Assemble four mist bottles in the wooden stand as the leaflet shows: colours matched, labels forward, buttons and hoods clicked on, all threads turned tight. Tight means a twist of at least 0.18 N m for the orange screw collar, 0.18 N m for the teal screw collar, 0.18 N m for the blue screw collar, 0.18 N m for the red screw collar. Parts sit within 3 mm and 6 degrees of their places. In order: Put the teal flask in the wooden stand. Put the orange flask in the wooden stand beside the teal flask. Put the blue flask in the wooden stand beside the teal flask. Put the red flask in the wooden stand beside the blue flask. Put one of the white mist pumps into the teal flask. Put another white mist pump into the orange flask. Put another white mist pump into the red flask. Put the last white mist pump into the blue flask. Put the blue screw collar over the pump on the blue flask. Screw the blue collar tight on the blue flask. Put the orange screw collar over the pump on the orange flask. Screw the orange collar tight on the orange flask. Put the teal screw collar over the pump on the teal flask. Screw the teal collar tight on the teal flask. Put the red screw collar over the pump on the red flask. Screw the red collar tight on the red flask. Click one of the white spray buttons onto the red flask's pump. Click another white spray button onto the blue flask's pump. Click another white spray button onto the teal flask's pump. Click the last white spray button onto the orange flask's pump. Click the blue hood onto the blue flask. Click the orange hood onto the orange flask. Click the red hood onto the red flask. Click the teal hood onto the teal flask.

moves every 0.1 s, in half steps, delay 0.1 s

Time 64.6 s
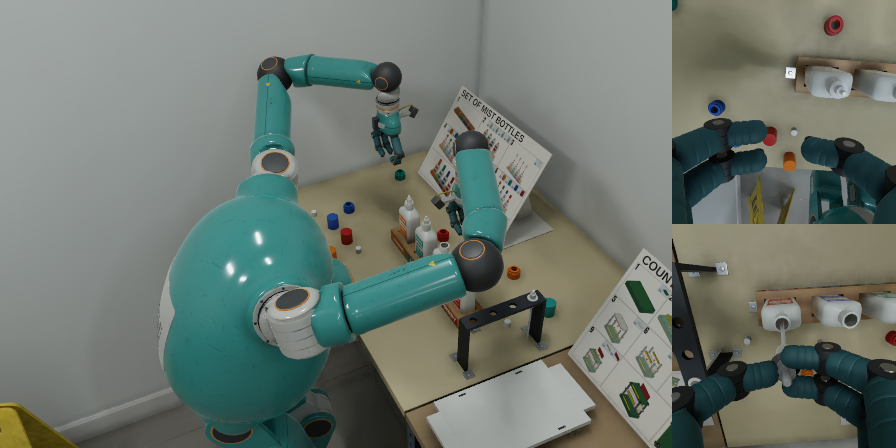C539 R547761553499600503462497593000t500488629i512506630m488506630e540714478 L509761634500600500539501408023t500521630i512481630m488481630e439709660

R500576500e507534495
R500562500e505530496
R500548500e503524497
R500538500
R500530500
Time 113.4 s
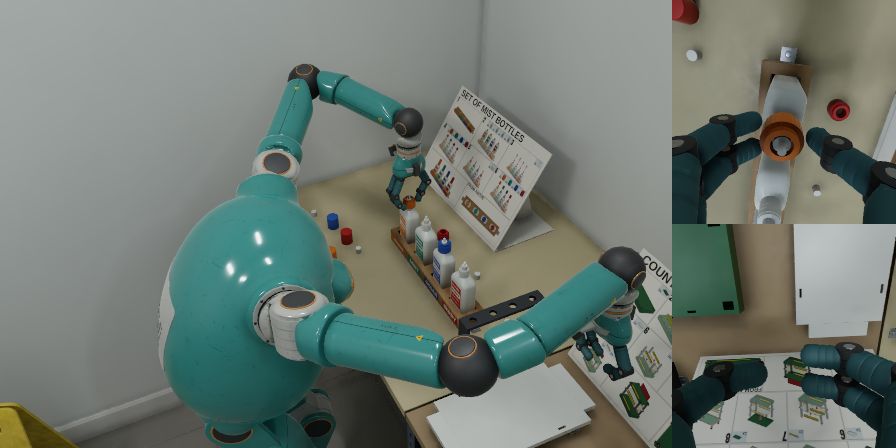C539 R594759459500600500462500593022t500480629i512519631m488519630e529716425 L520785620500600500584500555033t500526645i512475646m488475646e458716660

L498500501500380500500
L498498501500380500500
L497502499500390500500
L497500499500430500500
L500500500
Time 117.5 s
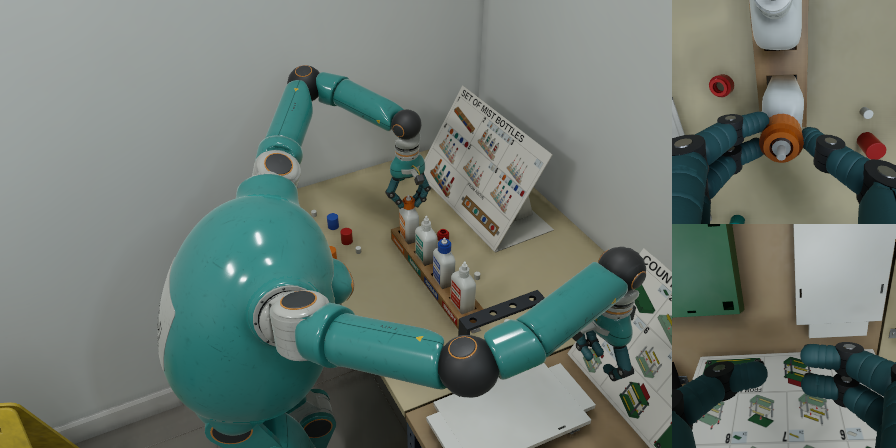C539 R594759459500600500462500593022t500480629i512519631m488519630e529716425 L519786619500600501404500471024t500520645i512481646m488479646e458717660

L500500500500494500500t500501500i500499500m500499500
L500500500500480500500t500502500i500498500m500498500
L500502500500460500500t500503500i500497500m500497500
L502502499500428500500e502496499
L502500499500398500500t500502500
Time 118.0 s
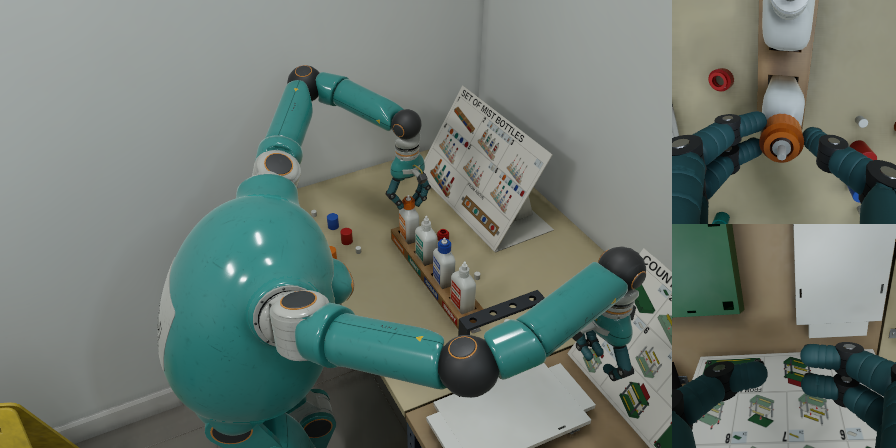C539 R594759459500600500462500593022t500480629i512519631m488519630e529716425 L519786619500600500413500450029t500523645i512478646m488476646e458717660

L503498501500384500500m500501500
L502502499500380500500m500501500
L504500499500380500500i500499500e502496499
L502500499500380500500
L501498502500380500500t500501500i500499500m500499500
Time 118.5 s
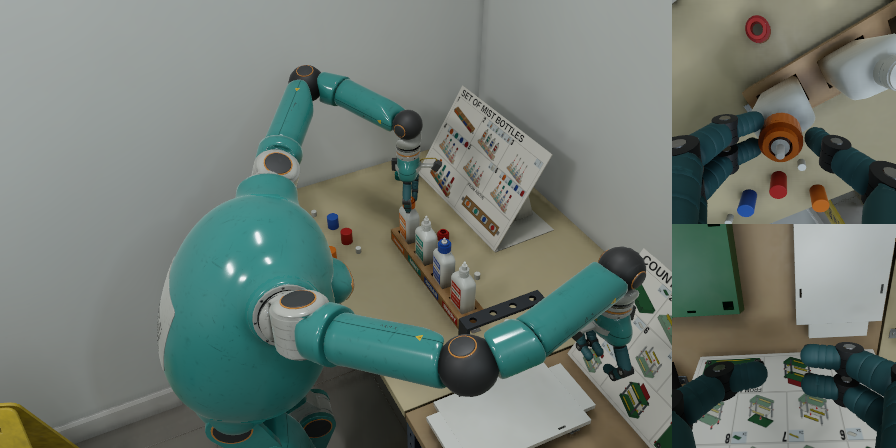C539 R594759459500600500462500593022t500480629i512519631m488519630e529716425 L520786619500600500503500400032t500525645i512476647m488476646e459716660

L501500502500380500500i500499500
L501500502499380498500e499496498
L501500502499382498500
L501498502500382500500
L501500502498380501500
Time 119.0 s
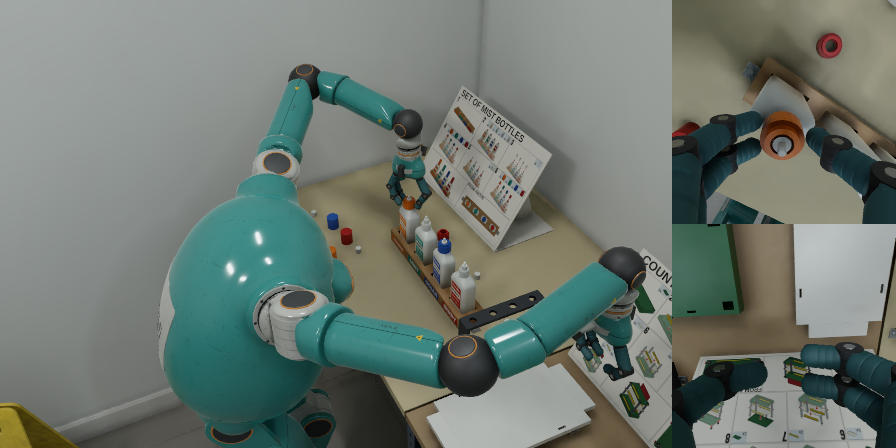C539 R594759459500600500462500593022t500480629i512519631m488519630e529716425 L520786620500600500591500459034t500526645i512475647m488475646e458716660

L501500502500380500500e501492497
L499500503500380500500
L498500501500380500500
L498502501500380500500
L498500501500380500500
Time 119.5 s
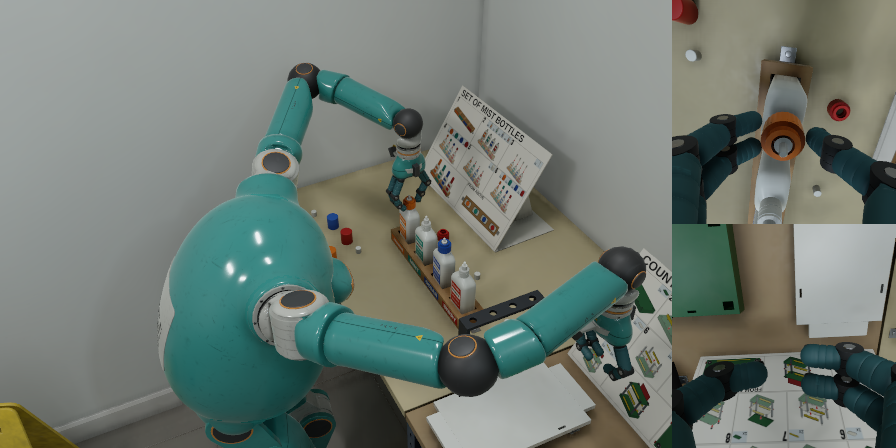C539 R594759459500600500462500593022t500480629i512519631m488519630e529716425 L520786620500600500577500564034t500526645i512475647m488475646e458715660

L498500501500380500500
L498500501500380500500
L498498501500390500500
L498498501500430500500
hold
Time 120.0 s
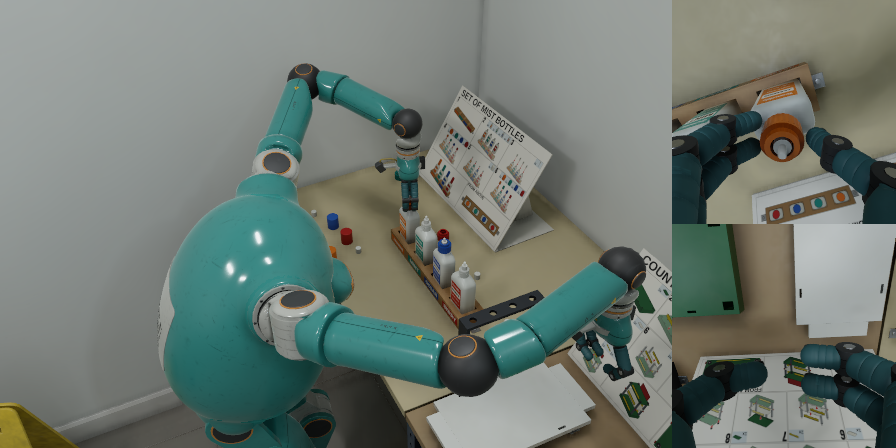C539 R594759459500600500462500593022t500480629i512519631m488519630e529716425 L520785620500600500483499599034t500526645i512475647m488475646e458716660

L500502500500496500500
hold
hold
Lt500496500i500504500m500504500
Lt500495500i500505500
L500500500500502500500i500505500m500504500e499492498
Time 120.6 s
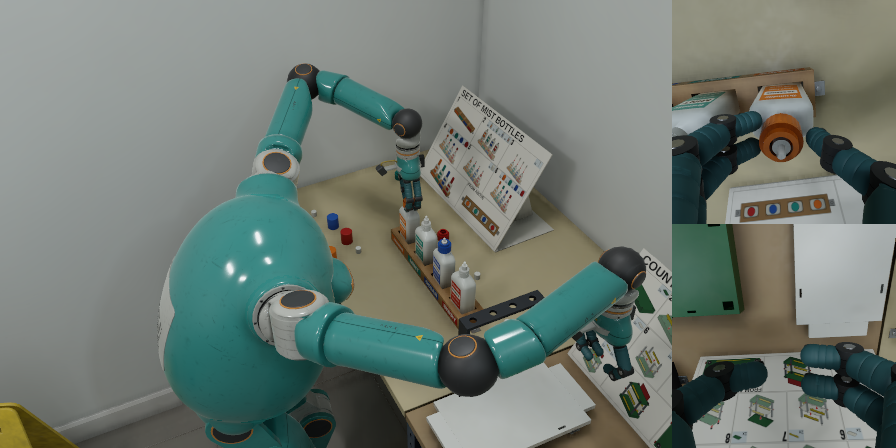C539 R594759459500600500462500593022t500480629i512519631m488519630e529716425 L520786620500600501479499598031t500524645i512477647m488476646e458716660

L500500500500504500500t500495500i500505500m500501500
L500498500499508498500t500499500i500501500
L500500500500516500500t500488496i500509497m500509497
L500500500500536500500t500477490i500518493m500519494
L502500499500560500500t500476488i500519492m500520493
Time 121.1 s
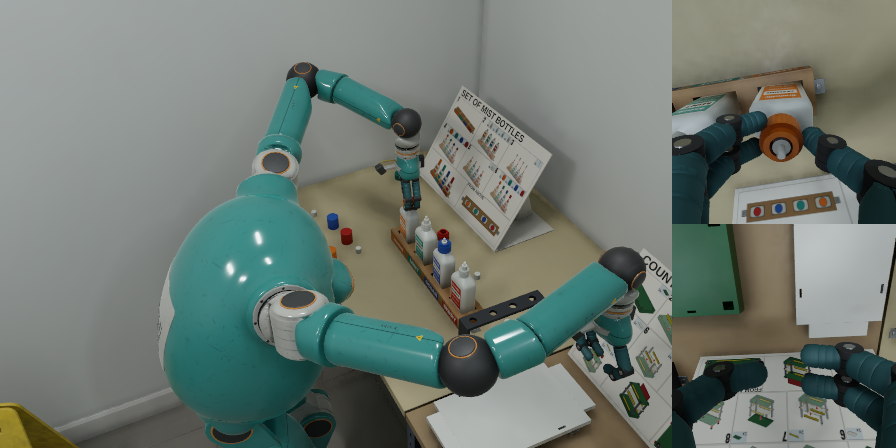C539 R594759459500600500462500593022t500480629i512519631m488519630e529716425 L520786620500600500485500599026t500522646i512479647m488477646e458715660

L502500499500586500500t500478490i500518493m500518494
L502500499500604500500m500518494
L502500499500612500500t500478490i500518493m500519493
L502500499500614500500t500477490i500519493
L502500499500614500500t500474488i500521492m500522492e502498499
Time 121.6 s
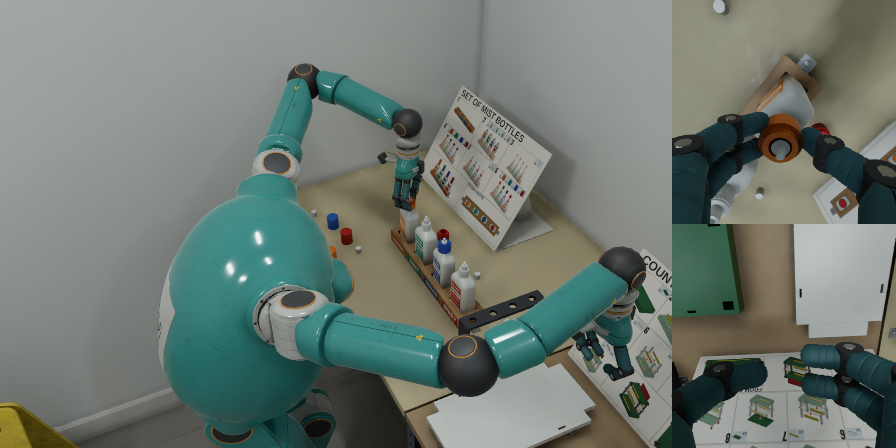C539 R594759459500600500462500593022t500480629i512519631m488519630e529716425 L520786620500600500561500579023t500520645i512481646m488479646e458716660

L501500497502614499500t500472486i500523491m500524491
L501500497502616499500t500471485i500524490m500524490
L499500498500616500500
L499500498500614500500
L499500498500614500500e503496497
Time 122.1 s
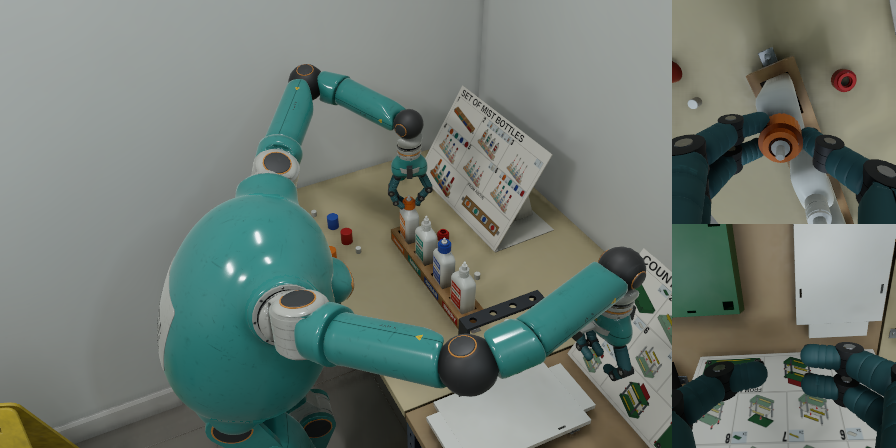C539 R594760459500600500462500593022t500480629i512519631m488519630e529716426 L521786620500600500597500474022t500520645i512481646m488479646e459717660

L499500496500614500500
L499498496500614500500
L497500499500614500500
L497500499500614500500
L497500499500616500500
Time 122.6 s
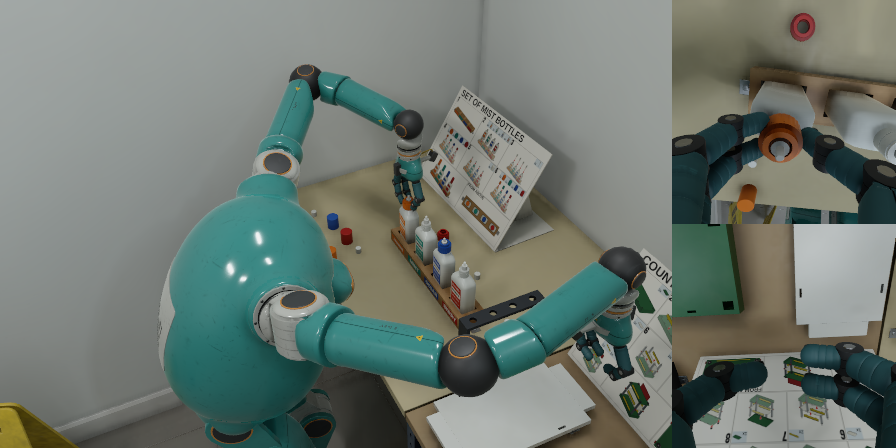C539 R594759459500600500462500593022t500480629i512519631m488519630e529716425 L520786619500600500535500406022t500519645i512481646m488479646e459716660

L497500499500616500500e499494498
L498500501500614500500
L498500501500614500500
L498500501500614500500
L498500501500608500500
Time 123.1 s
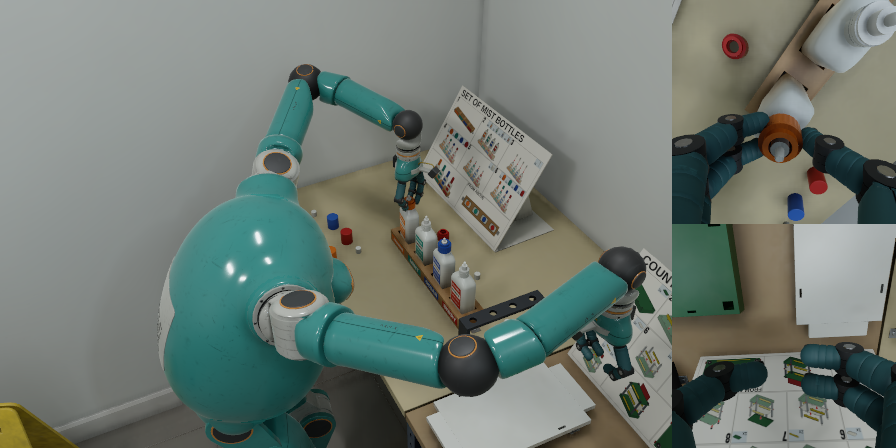C539 R594759459500600500462500593022t500480629i512519631m488519630e529716425 L520786619500600500427500432022t500519645i512481646m488479646e458717660

L498500501500568500500
L499500498500526500500
L499500498i500527489m500521492
hold
Lt500478490i500521492m500516494
Lt500492497i500507498m500506498
L499500498500506500500t500501500i500499500m500499500
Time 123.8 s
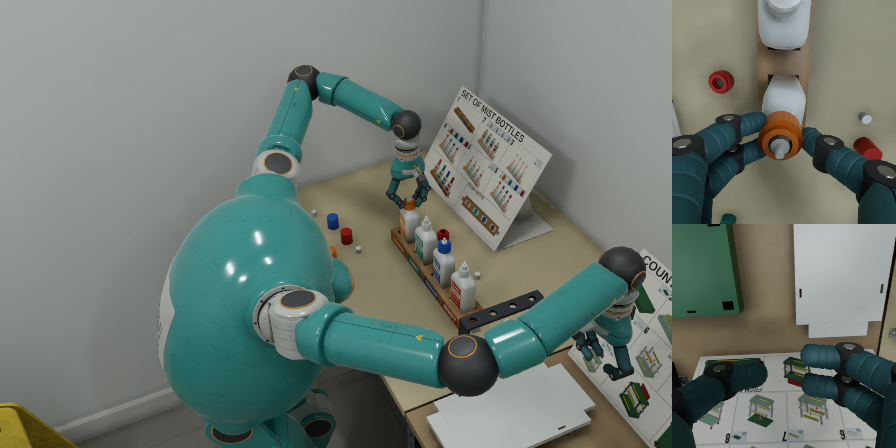C539 R594759459500600500462500593022t500480629i512519631m488519630e529716425 L519786619500600500406500465022t500520645i512479647m488481646e458717660

L499496498t500502500i500498500m500498500
L500490500t500503500i500498500m500497500
L500472500t500504500i500497500m500496500
L501456502t500514500i500489499m500487500
L500456506500498500500t500515500i500487499m500486500
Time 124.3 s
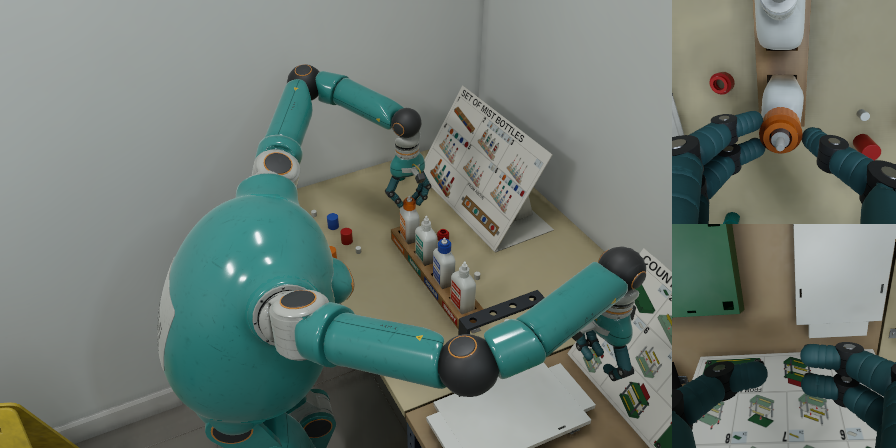C539 R594759459500600500462500593022t500480629i512519631m488519630e529716425 L519782619500600500405500467031t500524645i512475647m488477646e457715660

L499468515498494501500i500490500
L500490543498484501500t500506500m500494500
L499514575500474500500
L498528595500468500500
L499534603500466500500
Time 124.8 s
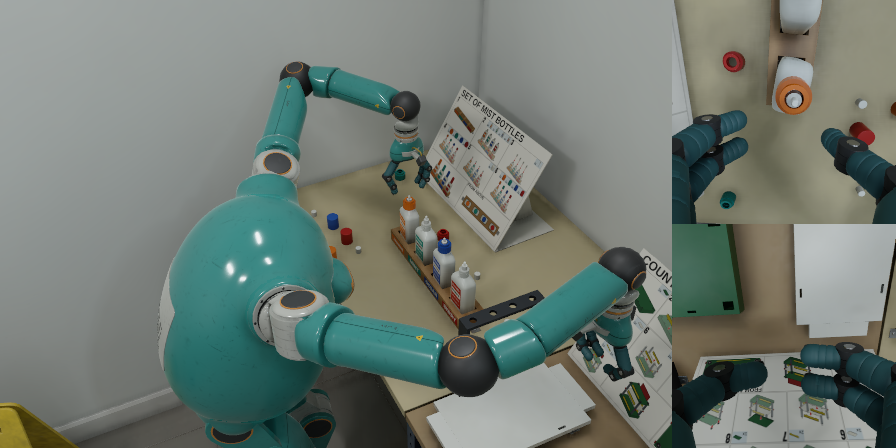C539 R594759459500600500462500593022t500480629i512519631m488519630e529716425 L519778628500600500410500457057t500538645i512464647m488464646e452714661

L498536606502466499500
L497538604503466501500
L497538604500466500500
L499538603500468500500
L497538604502468499500
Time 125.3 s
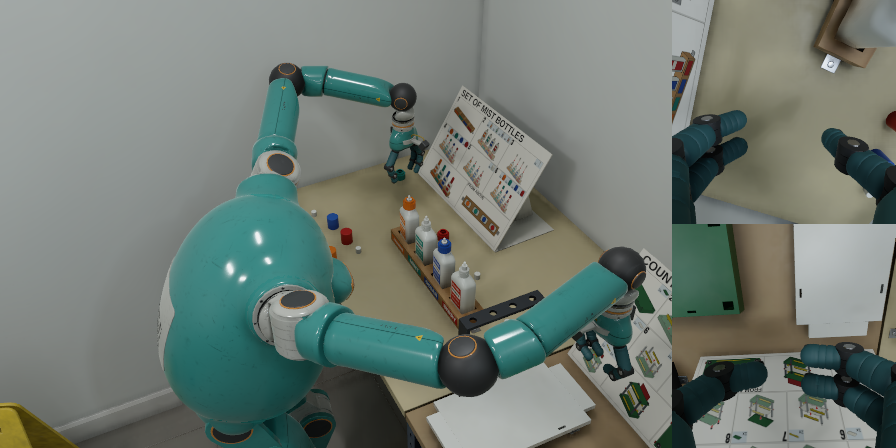C539 R594759459500600500462500593022t500480629i512519631m488519630e529716425 L519788656499600499428499431057t500538645i512463647m488464646e446715662

L499538601502468499500
L499540603502466499500e522512500
L499540601502466499500
L500540594502468499500
L498544584502470499500
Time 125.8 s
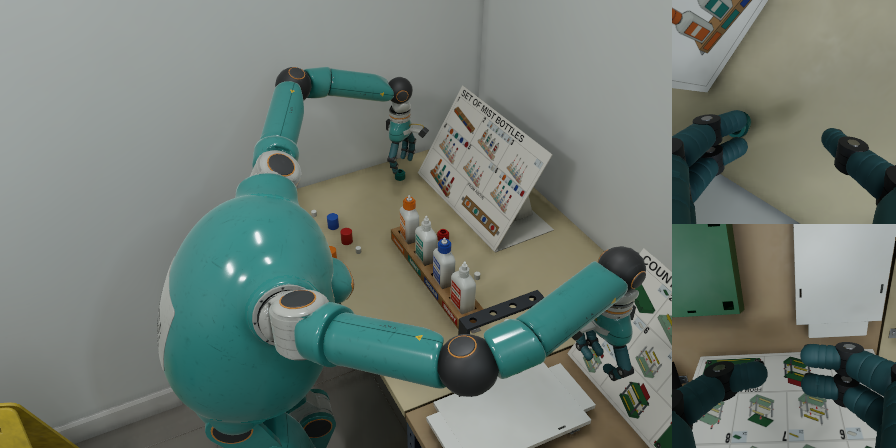C539 R594759459500600500462500593022t500480629i512519631m488519630e529716425 L519799687500600500456499410057t500538645i512463647m488464646e453721662

L499538563502476499500
L499528537502484499500
L500516517502492499500
hold
hold
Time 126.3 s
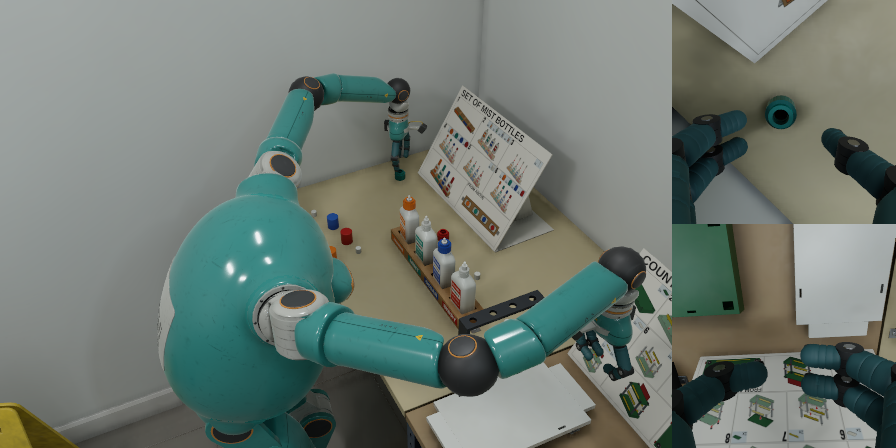C539 R594759459500600500462500593022t500480629i512519631m488519630e529716425 L519807699500600500471500404057t500538645i512463647m488464646e457726662

hold
L500518500t500496501i500504500m500504501
L500536500t500495501i500505500
L500544500t500495500m500505500
L500542500t500495500i500505500m500505500
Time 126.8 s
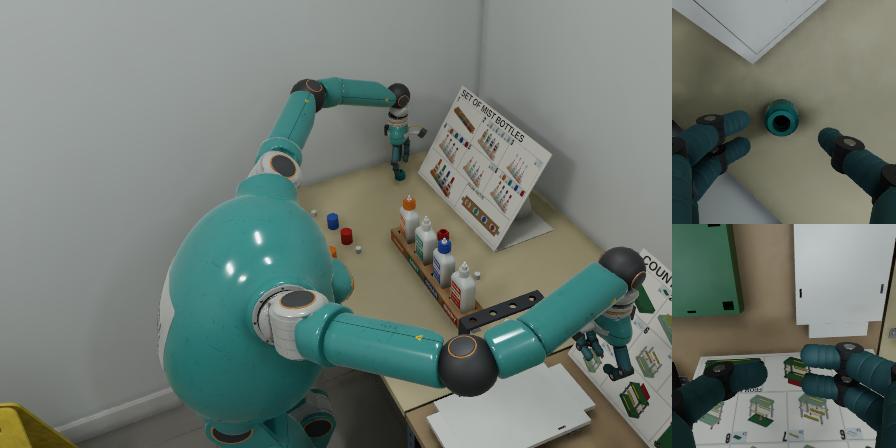C539 R594759459500600500462500593022t500480629i512519631m488519630e529716425 L519813699500600500471500404050t500534646i512467647m488467647e459729662

L500534500t500495500i500505500m500505500
L500526500t500495500i500506500m500505500
L500516500t500495500i500506500m500505500
L500510500t500495500i500506500m500505500
Lt500495500i500506500m500505500
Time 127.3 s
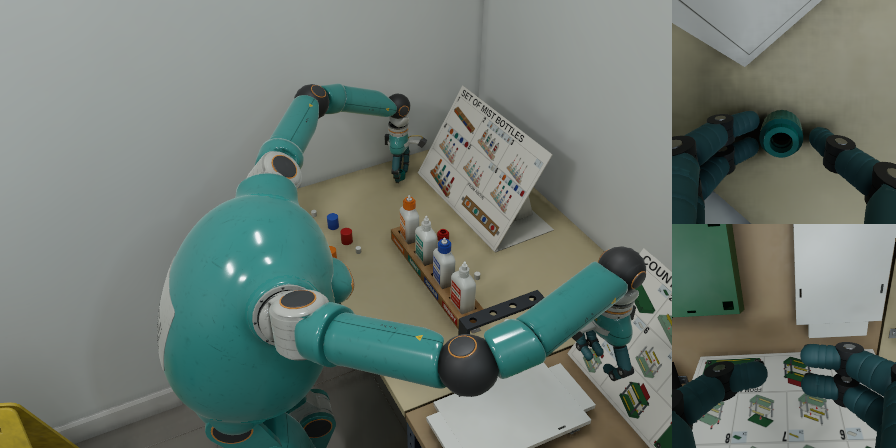C539 R594759459500600500462500593022t500480629i512519631m488519630e529716425 L518819699500600500471500404037t500528646i512474647m488473647e460732662

Lt500495500i500506500m500505500
Lt500495500i500506500m500505500
Lt500495500i500506500m500505500
L500496500500498500500t500499500i500501500m500505500
L501478497500496500500t500497499i500503499m500502499
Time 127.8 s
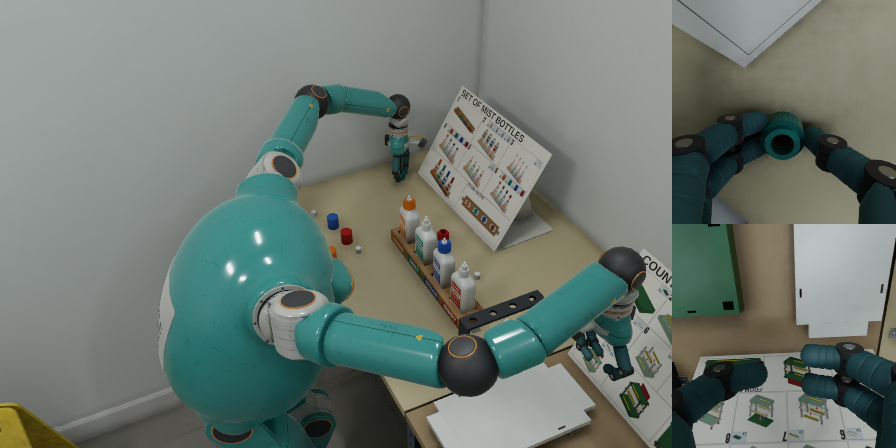C539 R594759459500600500462500593022t500480629i512519631m488519630e529716425 L518819699500600500471500404026t500523646i512480648m488479647e460732662

L502456493500492500500t500493497i500506497m500504498
L501436476500476500500t500488496i500509497m500506498
L503426454498460501500t500491497i500507498m500505498
L508426432498454501500
L509436419500452500500m500506499
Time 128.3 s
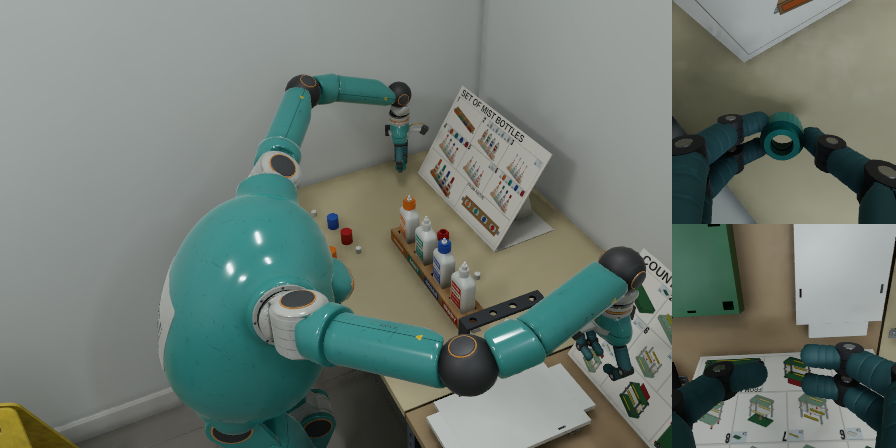C539 R594759459500600500462500593022t500480629i512519631m488519630e529716425 L519805692500600500492500400024t500521645i512480647m488480646e455724662

L510446410500452500500t500491497i500509497m500507498
L511452406498454501500t500489497m500508498
L513454405498456501500t500489496i500510497
L512456403498456501500
L510458404498456501500
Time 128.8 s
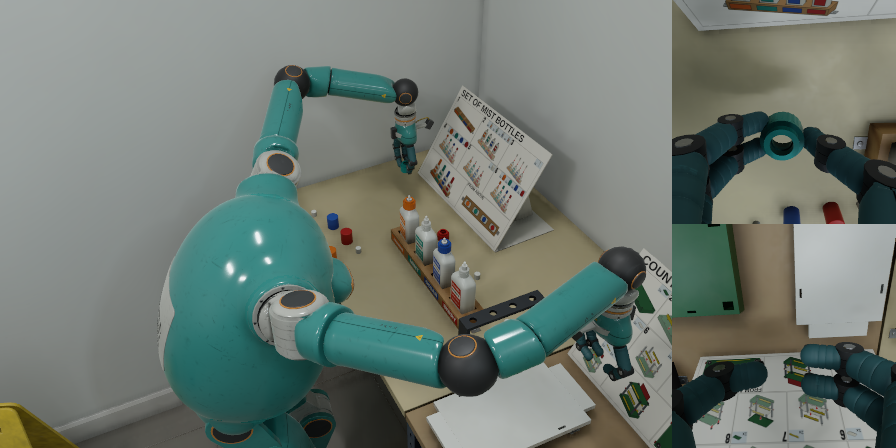C539 R594759459500600500462500593022t500480629i512519631m488519630e529716425 L522791667500600501534501406024t500521645i512480647m488480647e449717662

L509458402498456501500
L511458401498456501500e521488494
L512458403498456501500
L512458403498456501500
L511460401498458501500
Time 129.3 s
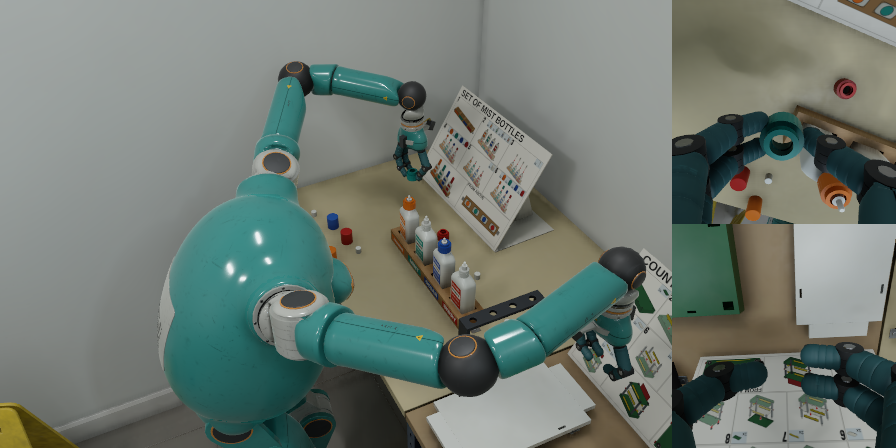C539 R594759459500600500462500593022t500480629i512519631m488519630e529716426 L525779640500600500569500427024t500521645i512480647m488480647e452714661

L511458401500456500500
L512458403500456500500
L511462401498454501500e557486480
L511468401498452501500
L511480406498450501500
